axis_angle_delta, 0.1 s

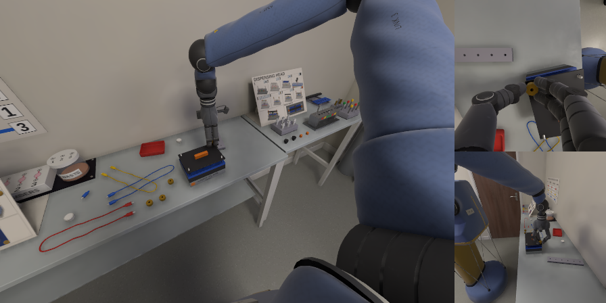R 725 -211 119, 0 -1 -100, -98 17 0, 13, tips 0 -18 177, 15 16 177, -15 18 178. Base. Camera 134 -39 591, 69 -29 -66, -39 -92 0

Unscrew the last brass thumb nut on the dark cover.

position: -0.1 0.2 0.1; rotation: 0.00 0.00 1.00 23.2; gripper: 0.0; thumb: 0.0 1.0 -0.4; index: 0.0 -0.6 -0.2; middle: 0.0 -0.8 -0.3
base: 0.0 0.0 0.0
